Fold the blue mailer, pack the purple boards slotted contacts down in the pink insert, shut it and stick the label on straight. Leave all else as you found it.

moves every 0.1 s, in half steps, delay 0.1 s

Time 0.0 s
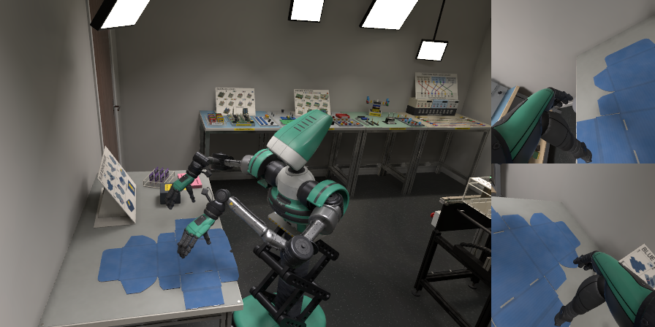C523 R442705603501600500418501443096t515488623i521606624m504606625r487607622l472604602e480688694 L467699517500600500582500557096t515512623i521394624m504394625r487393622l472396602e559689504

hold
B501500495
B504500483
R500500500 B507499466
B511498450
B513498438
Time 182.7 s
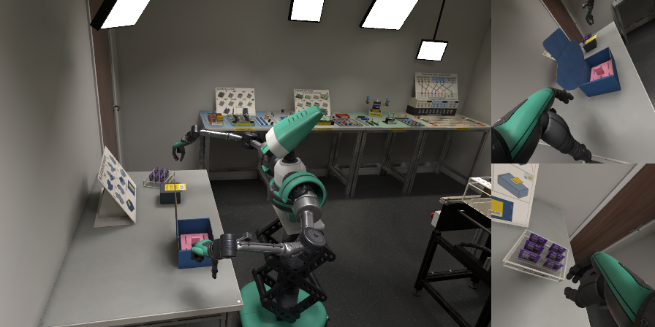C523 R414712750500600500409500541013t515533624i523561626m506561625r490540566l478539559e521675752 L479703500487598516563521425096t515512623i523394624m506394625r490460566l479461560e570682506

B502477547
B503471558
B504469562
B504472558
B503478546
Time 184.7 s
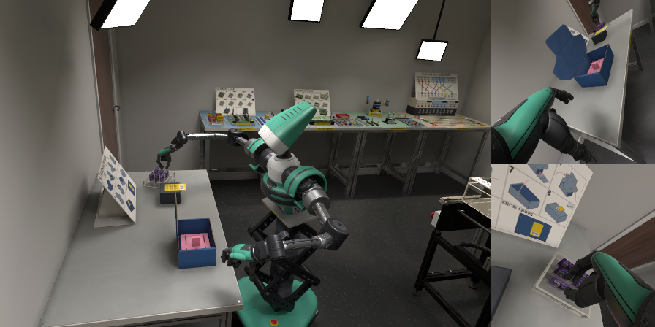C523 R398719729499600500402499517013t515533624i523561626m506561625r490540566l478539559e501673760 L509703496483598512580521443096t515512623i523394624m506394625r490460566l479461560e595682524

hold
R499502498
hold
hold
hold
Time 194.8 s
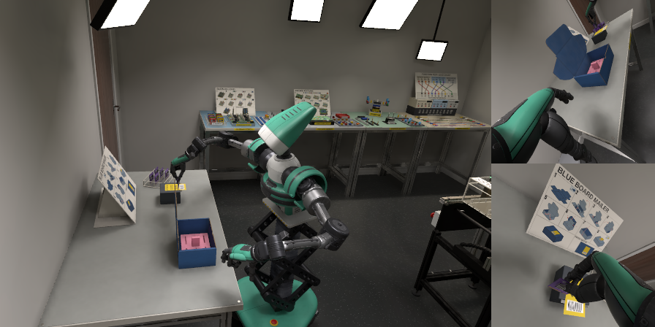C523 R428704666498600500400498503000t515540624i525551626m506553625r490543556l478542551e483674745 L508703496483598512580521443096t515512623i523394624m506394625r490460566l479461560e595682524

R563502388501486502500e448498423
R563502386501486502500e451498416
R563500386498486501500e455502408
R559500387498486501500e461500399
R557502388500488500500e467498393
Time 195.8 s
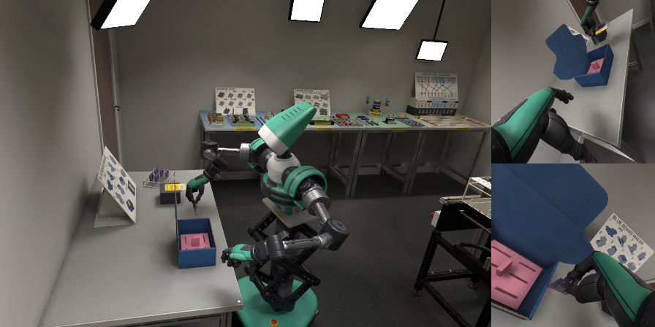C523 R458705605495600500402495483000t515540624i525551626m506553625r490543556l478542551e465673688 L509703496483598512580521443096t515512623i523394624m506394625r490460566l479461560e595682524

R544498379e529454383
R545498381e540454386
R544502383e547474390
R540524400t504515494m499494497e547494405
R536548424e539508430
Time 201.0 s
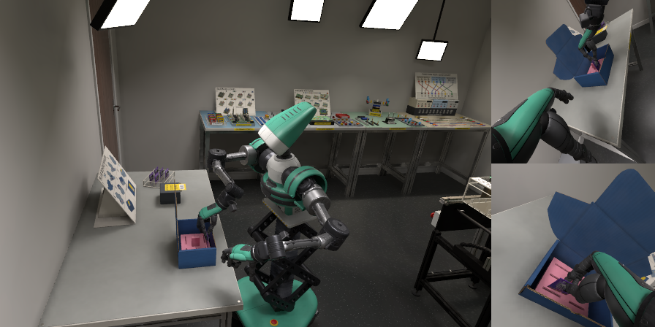C523 R474717567495600499402494483000t516540624i525551626m506553625r490543556l478542551e478668654 L509703496483598512580521443096t515512623i523394624m506394625r490460566l479461560e595682524

R503530497501512504500
R502520499
R501514502
R501512502
R500512500
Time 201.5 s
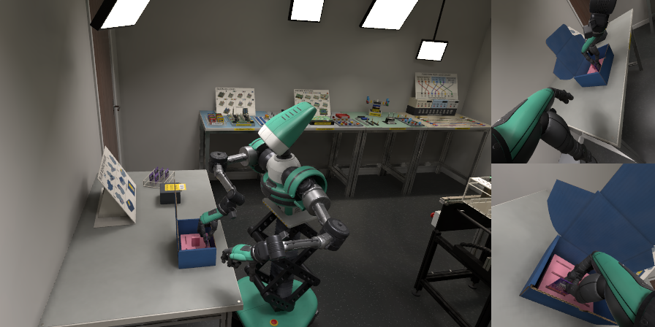C523 R474723566492600500401492490000t516540624i525551626m506553625r490543556l478542551e480672652 L508703496483598512580521443096t515512623i523394624m506394625r490460566l479461560e595682524

R500512500
R500514500
R500516500
R500512500
hold
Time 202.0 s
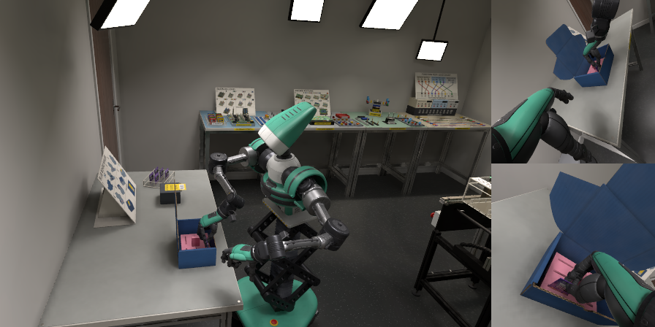C523 R474727566492600500401492490000t516540624i525551626m506553625r490543556l478542551e480673652 L509703496483598512580521443096t515512623i523394624m506394625r490460566l479461560e595682524

hold
hold
R501508502
R501516502
hold
R500504500
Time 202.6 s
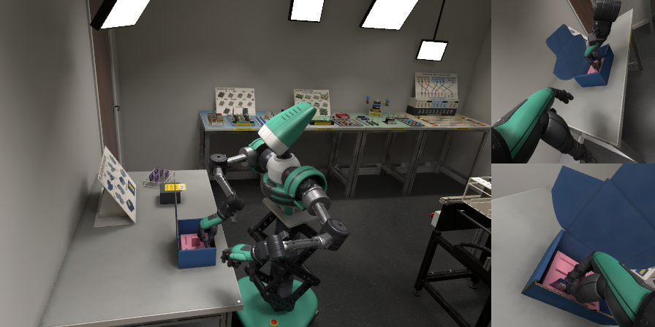C523 R474729566492600500401492490000t516540624i525551626m506553625r490543556l478542551e480674652 L509703496483598512580521443096t515512623i523394624m506394625r490460566l479461560e595682524

hold
hold
R500504500
R500506500
R500506500
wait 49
Rt503509497i498494498m500496499
Rt500502500i500499500m500499500
Rt500499500i500501500m500501500
Rt500499500i500501500m500501500
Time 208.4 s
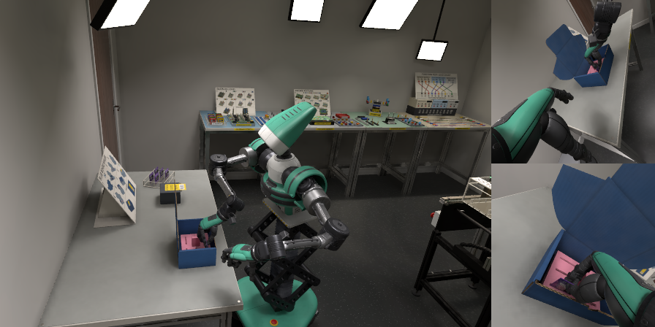C523 R474730566492600500401492490000t515539624i525551626m506553626r490543556l478542551e480675651 L509703496483598512580521443096t515512623i523394624m506394625r490460566l479461560e595682524

Rt500499500i500505501m500502500
Rt500498499i500504500m500504500
Rt500493499i502512499m500509500r500499502l500499502
Rt500492499i501515499m500509500r500499504l500499503
Rt500491501i500513498m500504501r501497505l501498505
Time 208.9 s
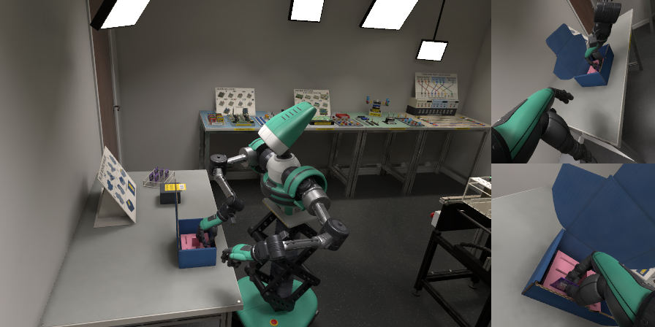C523 R474730566492600500401492490007t515536623i525556626m506560625r490542557l478542552e480675651 L508703496483598512580521443096t515512623i523394624m506394625r490460566l479461560e595682524

Rt500493501i499505499r500499506l501499503
R502496501t500494501i499498500m500499500r500500504l501498504
R502482501r500500504
R497456505i500497501r500500502l501499503
R485418514t500500501r500500502l500500502
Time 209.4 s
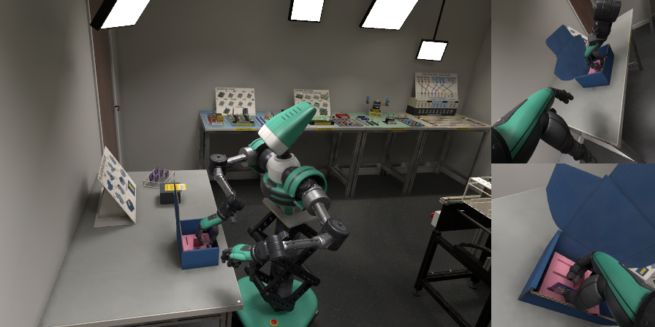C523 R474728566492600500401492490020t515527624i524562625m506562625r490540564l479539558e480675652 L508703496483598512580521443096t515512623i523394624m506394625r490460566l479461560e595682524

R471408539t500505500r500500501
R461436581
R455474613
R453494626500500500500t500502500e447496622
R453500628e459494627
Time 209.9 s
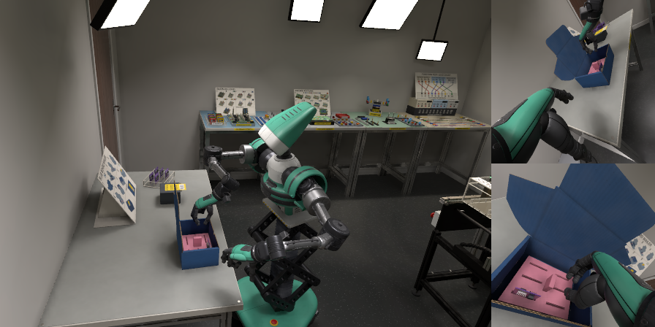C523 R466713584492600499401492490015t515531624i524561626m506562625r490540566l478539560e471669666 L509703496483598512580521443096t515512623i523394624m506394625r490460566l479461560e595682524

R455500628e471496632
R455500628e483502633
R455502628502502499500e496504632
R453502628502504499500e508504632
R453502628501508498500e520508629
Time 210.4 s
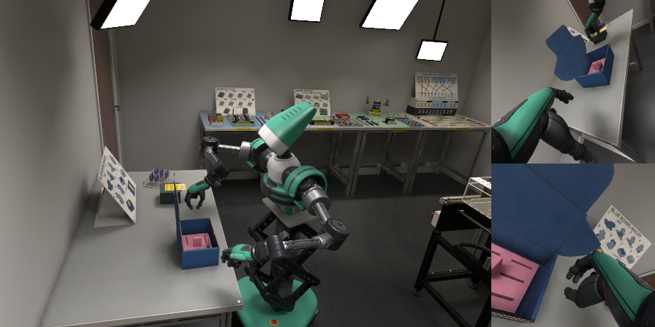C523 R453713619492600499401492491014t515532624i524561626m506562625r490540566l478539560e465669706 L509703496483598512580521443096t515512623i523394624m506394625r490460566l479461560e595682524

R451502627501510498500e531506626
R451504627501510498500e543506623
R450502625501508498500e554506618
R450502625501508496500e562510610
R450502625501510496500e570506601
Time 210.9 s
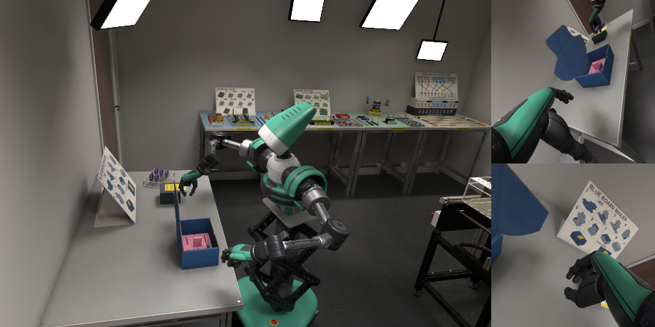C523 R442714648494600500400494497014t515532624i524561626m506562625r490540566l478539560e474670732 L508703496483598512580521443096t515512623i523394624m506394625r490460566l479461560e595682524

R450502625501510498500e573508588
R450498625500510500500
R453506626501510498500
R450500625499508498500
R450502623499508498500
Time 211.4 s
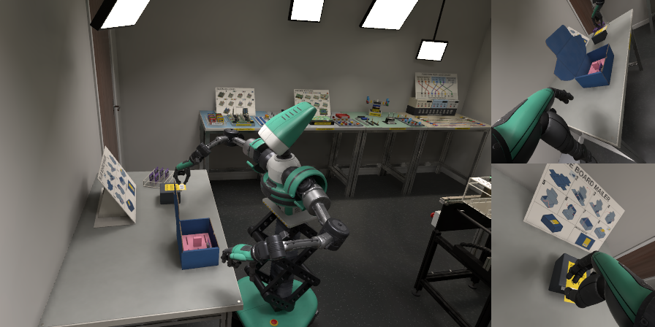C523 R429714680497600500400497506014t515532624i524561626m506562625r490540566l478539560e492672754 L509703496483598512580521443096t515512623i523394624m506394625r490460566l479461560e595682524

R450500625499510498500
R450500625501510498500
R450502625501510498500
R450502623501508498500
R450500625499508498500
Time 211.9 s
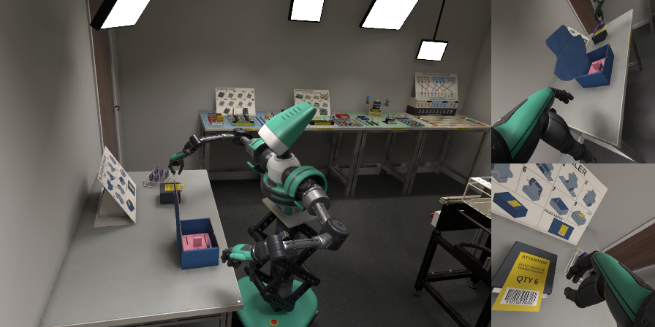C523 R417715712499600500401499514014t515532624i524561626m506562625r490540566l478539560e507673763 L509703496483598512580521443096t515512623i523394624m506394625r490460566l479461560e595682524

R450502625500506500500
R452502622500506500500
R455506618e501504502
R462512599e496506501
R475524562e496504499
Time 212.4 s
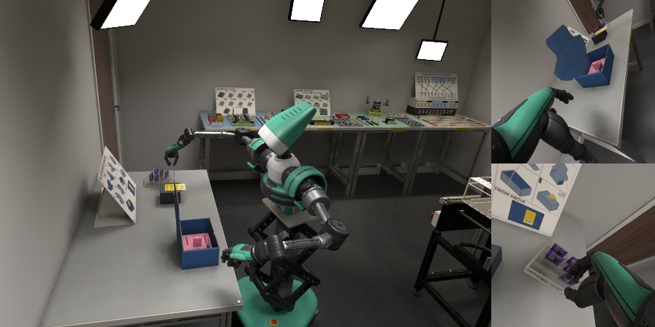C523 R405716742501600499402501518014t515532624i524561626m506562625r490540566l478539560e510673764 L509703496483598512580521443096t515512623i523394624m506394625r490460566l479461560e595682524

R487528528e499502502
R496520507
R500506500
hold
hold
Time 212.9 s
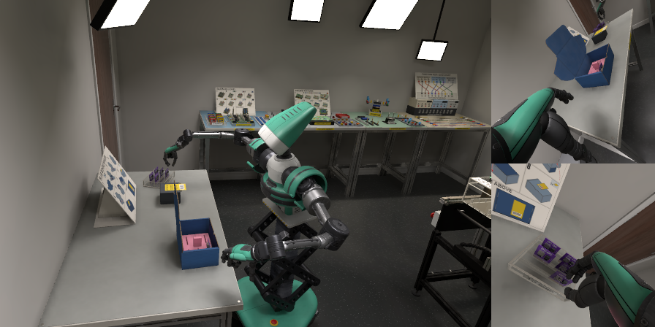C523 R402721748500600500402500518014t515532624i524561626m506562625r490540566l478539560e509674764 L509703496483598512580521443096t515512623i523394624m506394625r490460566l479461560e595682524

hold
hold
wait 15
R479514499
R461530500
R463546501
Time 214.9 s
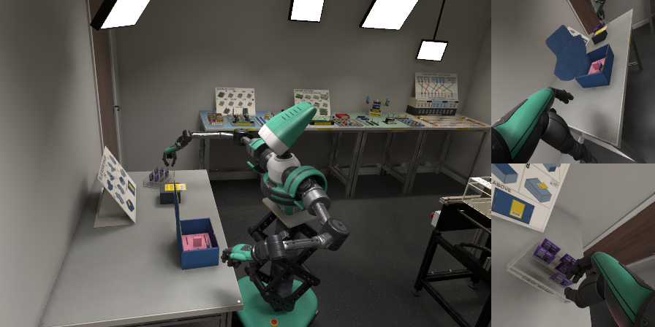C523 R400722748500600500402500518014t515532624i524561626m506562625r490540566l478539560e508674764 L509703496483598512580521443096t515512623i523394624m506394625r490460566l479461560e595682524

R482546501
R496530501
R502510499
hold
R500500500t500502500i500496500m500498500
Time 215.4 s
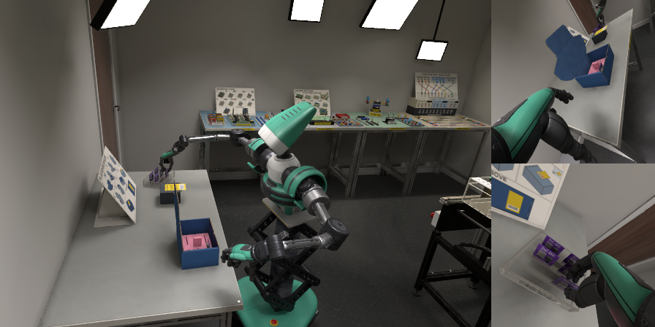C523 R396730748500600500402500518014t515532624i524561626m506562625r490540566l478539560e503674761 L509703496483598512580521443096t515512623i523394624m506394625r490460566l479461560e595682524

Rt500505500i500494500m500495500
Ri500494500
Rt500505500i500493500m500495500
Rt500504500i500494500m500495500
Rt500504500m500495500
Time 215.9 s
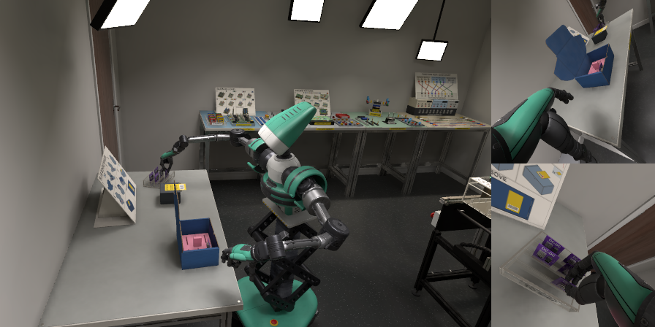C523 R396730748500600500402500518001t515538624i525553626m506555625r490540566l478539560e503674761 L509703496483598512580521443096t515512623i523394624m506394625r490460566l479461560e595682524

Rt500505500i499497499m500495500
Rt500505498i498494498m500499499
Rt501510496i498492497m500497497r500500497l501501498
Rt502514494i497490496m500495496
Rr500500497l501500497
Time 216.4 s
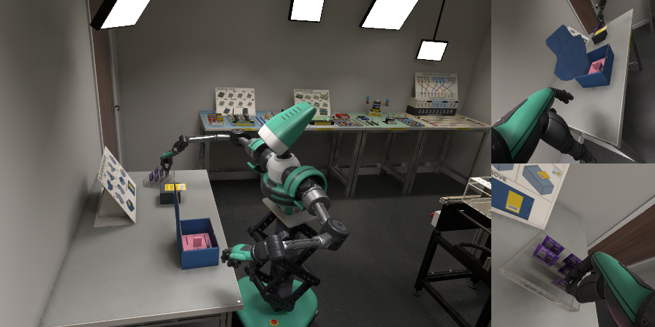C523 R396730748500600500402500518000t515540624i525552626m506553625r490540564l479540558e503674761 L508703496483598512580521443096t515512623i523394624m506394625r490460566l479461560e595682524

Rt501514495r500500497l500500498
Rl500500498
R502496499r500500497l500500498
R500482500
R500464500t502514495r500501497l501501498
R502432499
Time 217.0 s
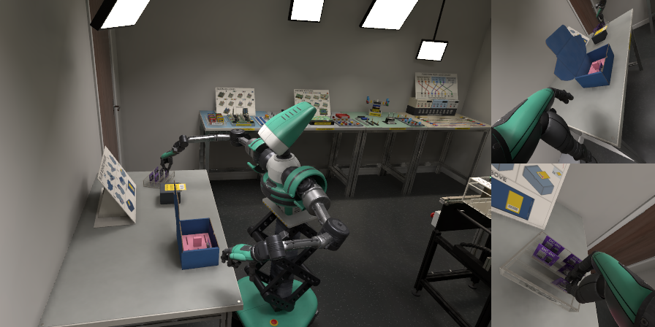C523 R396729748500600500402500518000t515540624i524552626m506552624r490540560l479540555e504674761 L508703496483598512580521443096t515512623i523394624m506394625r490460566l479461560e595682524

R503408497r500501498l500501498
R508392483
R517398462r499501498l500500498
R532430427
R547470397
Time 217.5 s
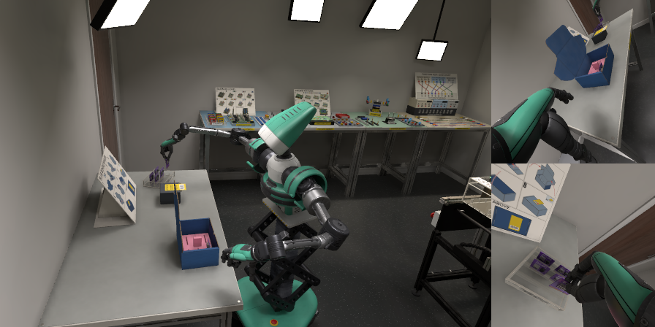C523 R398707745500600500402500518000t515540624i524551626m507553624r490541557l479541552e504673761 L509703496483598512580521443096t515512623i523394624m506394625r490460566l479461560e595682524

R555496380500498500500r500501499l500501499
R555502378
R554502376500494500500
R556504376500490500500
R556504376500486500500
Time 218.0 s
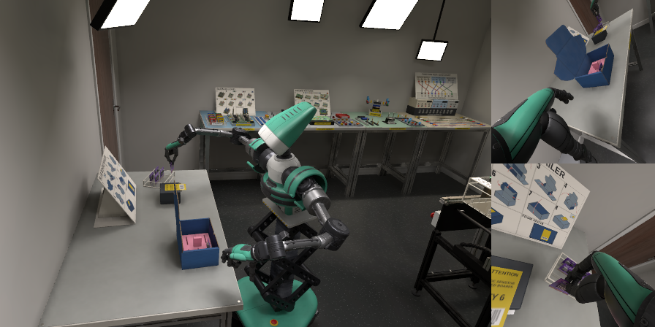C523 R410703716499600500401499516000t515540624i524551626m507553624r490543556l478542551e504672762 L509703496483598512580521443096t515512623i523394624m506394625r490460566l479461560e595682524

R556504376498486501500
R555502378498486501500
R555502378501486502500e454490469 Le500502500
R555502378501488502500
R555500378499488502500
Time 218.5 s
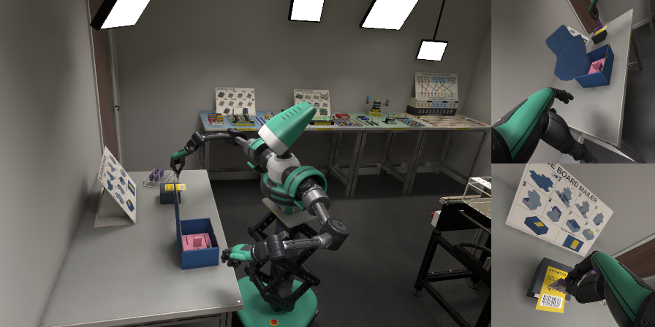C523 R426704682497600500400497503000t515540624i524551626m507553624r490543556l478542551e492671754 L509703496483598512580521443096t515512623i523394624m506394625r490460566l479461560e595682524

R557504377498486501500
R555502378501486502500e434486431
R555500378501488502500i498492497e433482420
R555500378499488502500e438484413
R557502377498486501500e443486401
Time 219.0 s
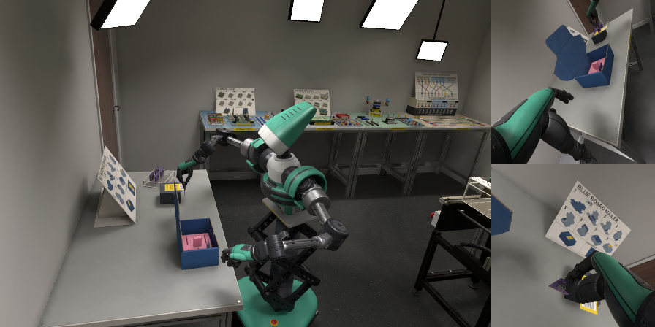C523 R438704654495600500400495494000t515540624i524551626m507553624r490543556l478542551e479668740 L508703496483598512580521443096t515512623i523394624m506394625r490460566l479461560e595682524

R555500378498488501500e449486393
R555500380500492500500e456486379
R555500378e464488373
R555502378e475490368
R555500378e489492364
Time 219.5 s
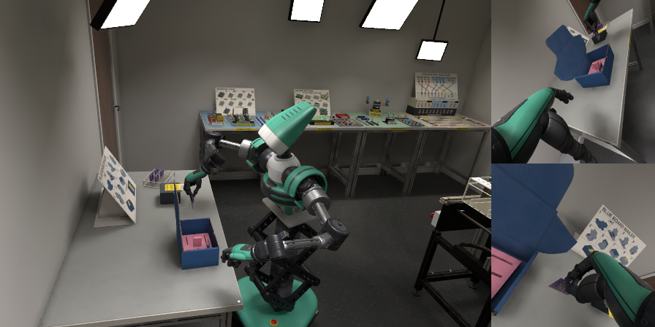C523 R452705623494600500401494486000t515540624i524551626m507553625r490543556l478542551e466664712 L509703496483598512580521443096t515512623i523394624m506394625r490460566l479461560e595682524

R555500378e501492369
R553502380e512494375
R550526398e517506394
R544548422
R530558457
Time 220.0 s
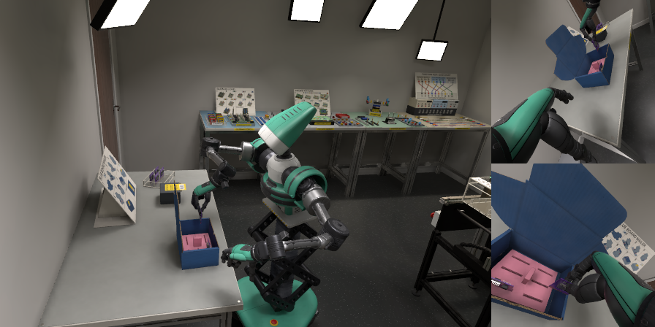C523 R465707593494600500401494486000t515540624i524551626m507553625r490543556l478542551e467663679 L509703496483598512580521443096t515512623i523394624m506394625r490460566l479461560e595682524

R515550486
R504530501
R501512504
hold
hold
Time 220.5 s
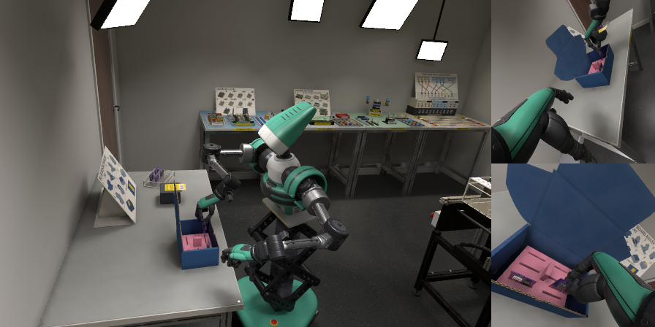C523 R470717587493600499401493486000t515540624i524551626m507553625r490543556l478542551e469668672 L508703496483598512580521443096t515512623i523394624m506394625r490460566l479461560e595682524

hold
hold
hold
Rt503514495
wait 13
Ri498493498
hold
hold
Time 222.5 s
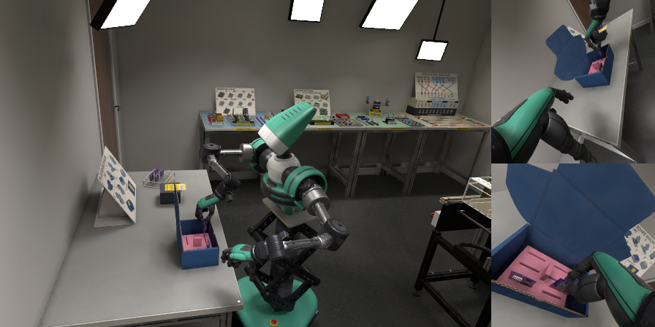C523 R470717587493600499401493486000t515540624i524552626m507553625r490543556l478542551e469668672 L509703496483598512580521443096t515512623i523394624m506394625r490460566l479461560e595682524

hold
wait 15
R505512503498498499500
R510526506498496499500
R510528506498496499500
R505520503
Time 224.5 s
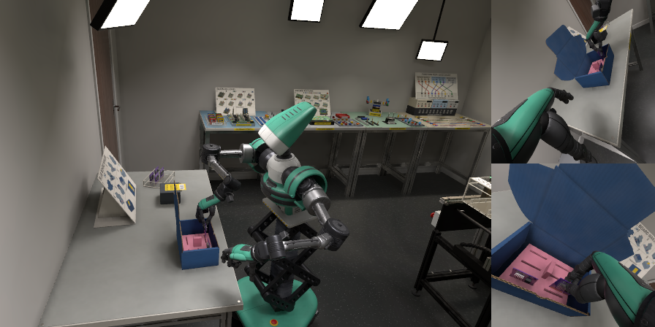C523 R471720588494600498401494484000t515540624i524551626m507553625r490543556l478542551e468670673 L509703496483598512580521443096t515512623i523394624m506394625r490460566l479461560e595682524

R500514500
R500512500
R500512500
R500514500
R500514500e500500500
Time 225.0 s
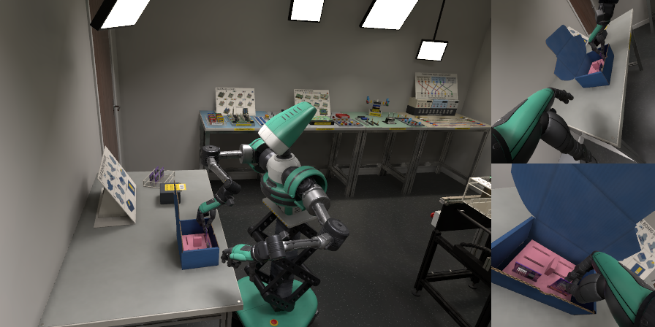C523 R471724588494600498402494484000t515540624i524551626m507553625r490543556l478542551e468672674 L509703496483598512580521443096t515512623i523394624m506394625r490460566l479461560e595682524

R500518500e500500500
R502524499
R500530500
R501520502
R501508502
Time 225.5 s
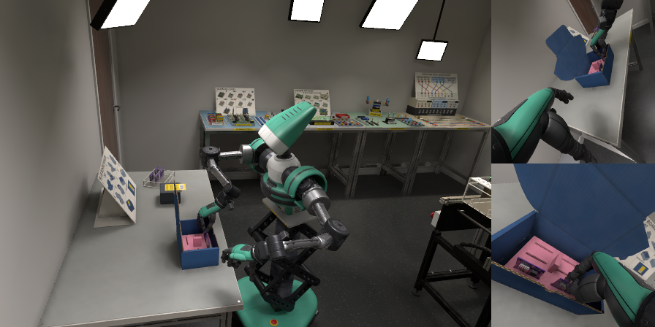C523 R471730588494600497402494484000t515541624i524551626m507553624r490543556l478542551e468674673 L509703496483598512580521443096t515512623i523394624m506394625r490460566l479461560e595682524

hold
hold
hold
hold
hold
hold
hold
hold
Rt504514494m499495498
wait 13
Rt503514495i498492497
hold
hold
hold
hold
Rt502508497i498496498m500497499
Rt500501500i500499500m500499500
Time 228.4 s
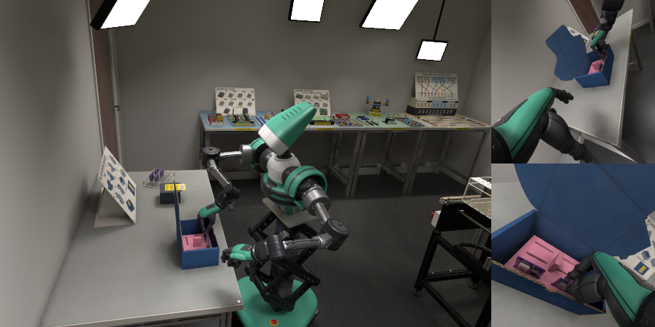C523 R471730588494600497402494484000t515541624i525551626m506553625r490543556l478542551e468674673 L509703496483598512580521443096t515512623i523394624m506394625r490460566l479461560e595682524

Rt500499500i500501500m500501500
Rt500498500i500501500m500502500
Rt500498500i500502500m500503500
Rt500497500i500503500m500503500
Rt500492500i501509499m500507500r500499502l500499502
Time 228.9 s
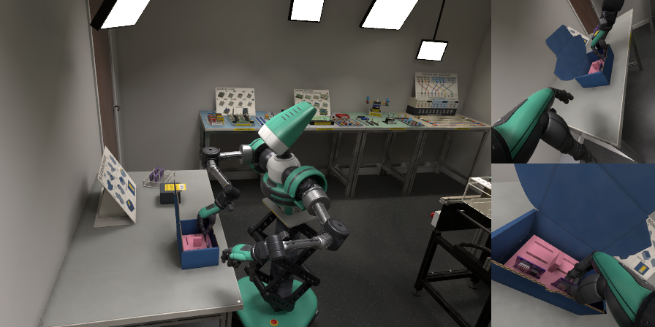C523 R471730588494600497402494484000t515539624i525553626m506555625r490543556l478542551e468674673 L508703496483598512580521443096t515512623i523394624m506394625r490460566l479461560e595682524

Rt500490501i499510500m500508501r500499503l500499503
Rt500489501i499506500m500508501r500498508l501498506
Rt500491501m500501501r500499506l500499504
R502496499m500498500
R502480499i500499500r500500502l500500502
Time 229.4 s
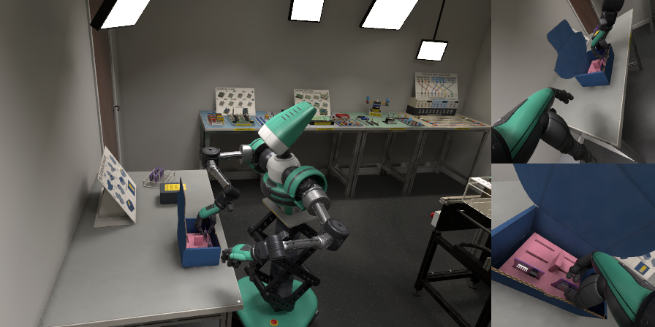C523 R471730588495600498402494484019t515529624i524562626m506564625r490540562l478540556e468674673 L508703496483598512580521443096t515512623i523394624m506394625r490460566l479461560e595682524

R495454503r500500502
R481420513t500503500r500500502
R465410532t500506500r500500502l501500501e490456542
R450436569t500506500e484464581
R442472602l500500501
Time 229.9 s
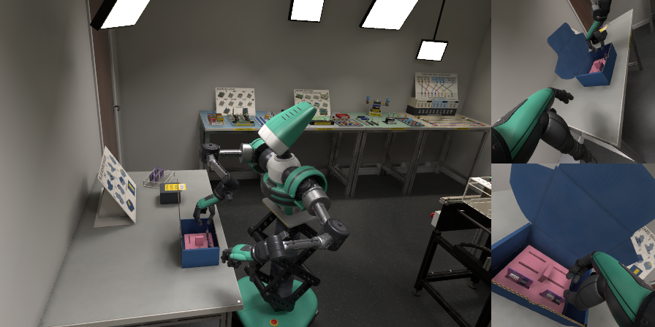C523 R468717591494600497402494484018t515528624i524562626m506562625r490540565l478540558e467668678 L509703496483598512580521443096t515512623i523394624m506394625r490460566l479461560e595682524

R440492617
R442500619l500499501
R442500617e512504631
R439500615502502499500e524502628
R439500613502506499500e533502615
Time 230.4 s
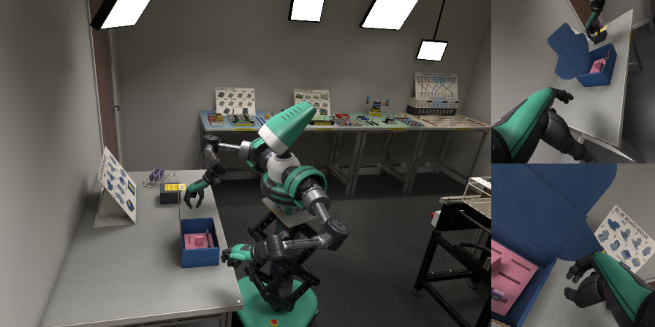C523 R453714619495600497402494484015t515532625i524562626m506562625r490540566l478539559e466668709 L508703496483598512580521443096t515512623i523394624m506394625r490460566l479461560e595682524

R437502614502510499500
R437502614501514498500
R435502614501514498500
R435502614501514498500
R437502614501512498500
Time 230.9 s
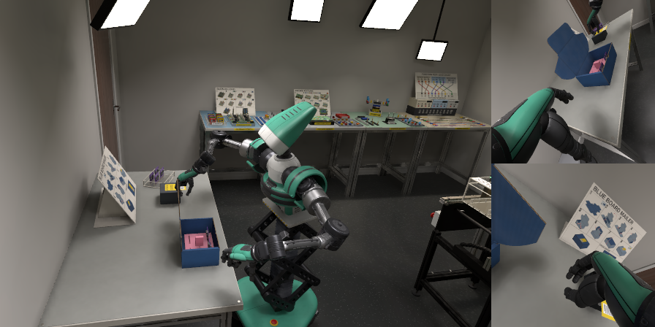C523 R437714648496600498400496492015t515532625i524562626m506562625r490540566l478539560e476670736 L509703496483598512580521443096t515512623i523394624m506394625r490460566l479461560e595682524

R437502614501512498500
R437502614502512499500
R435500614500514500500
R435500614500514500500
R435502614501514498500
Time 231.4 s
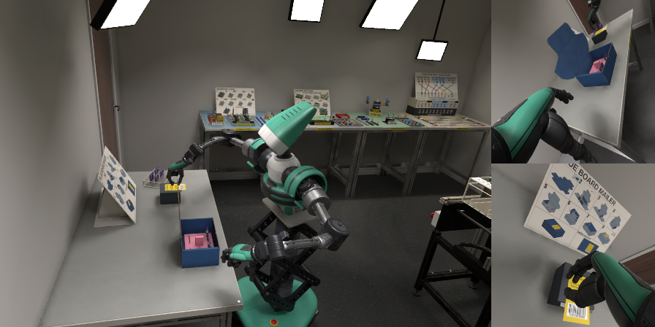C523 R421715677498600499400498503015t515532625i524562626m506562625r490540566l478539560e489672752 L509703496483598512580521443096t515512623i523394624m506394625r490460566l479461560e595682524

R437502612501512498500
R437502612502512499500
R437502614502512499500
R437502614500512500500
R437502612500508500500
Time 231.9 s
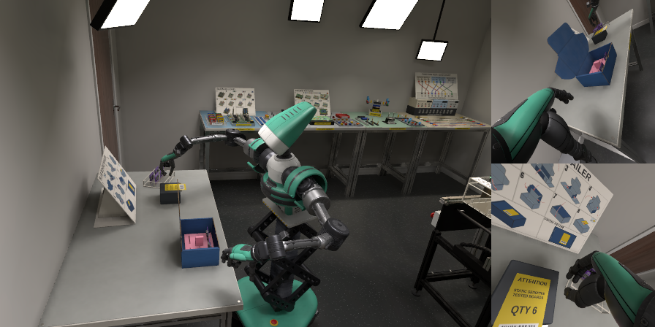C523 R403715709500600500401500515015t515532625i524562626m506562625r490540566l478539560e496673757 L509703496483598512580521443096t515512623i523394624m506394625r490460566l479461560e595682524

R439506607
R449512590
R469526556
R486530524
R495518505
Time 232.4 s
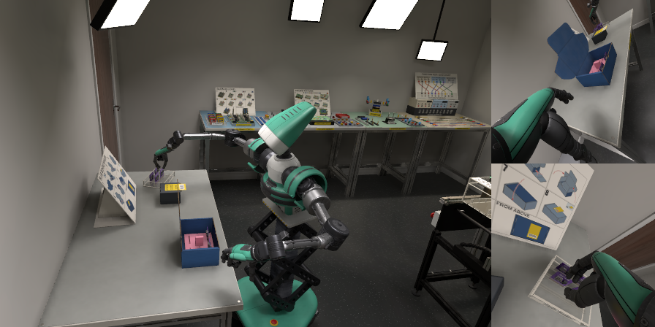C523 R391718730501600500401501517015t515532625i524562626m506562625r490540566l478539560e495674756 L508703496483598512580521443096t515512623i523394624m506394625r490460566l479461560e595682524

hold
hold
hold
hold
hold
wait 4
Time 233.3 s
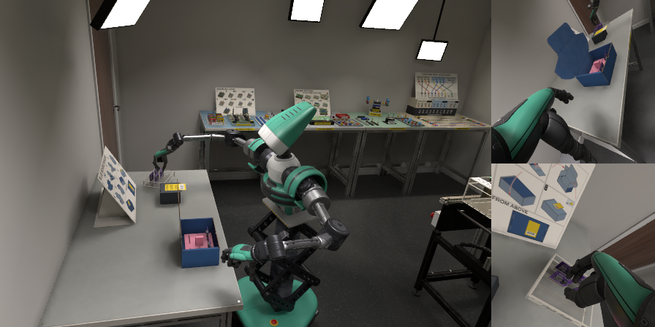C523 R390721731500600500401500517015t515532625i524562626m506562625r490540566l478539560e495674756 L509703496483598512580521443096t515512623i523394624m506394625r490460566l479461560e595682524

hold
R500500500
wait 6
R498502501
R480514501
R463530501
R467544500
R484546500500502500500
R496530501
